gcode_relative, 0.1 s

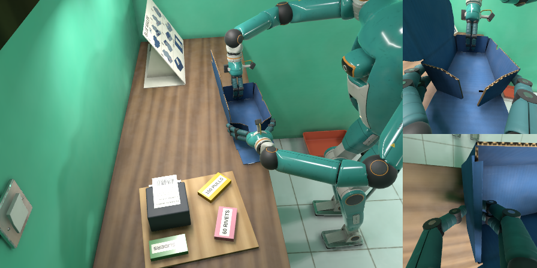R 565 -122 33, -3 23 -97, -11 97 23, 12, tips 0 -12 145, 12 17 145, -12 17 146. L 534 97 51, 14 -96 -23, -99 -15 2, 126, tips 0 83 140, 12 -84 140, -12 -80 142. Base. Camera 694 1060 907, 2 -73 -68, -100 3 -6

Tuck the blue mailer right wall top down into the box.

T1 G91 G1 X0.0 Y0.0 Z0.0 A-0.3 B-0.3 C0.0 S0.5
T1 M100 (index) 0.0 1.3 0.7
T1 M100 (middle) 0.0 2.2 1.6
T2 M100 (thumb) 0.0 3.1 -1.5
T2 M100 (index) 0.0 -2.1 -0.9
T2 M100 (middle) 0.0 -2.1 -1.0
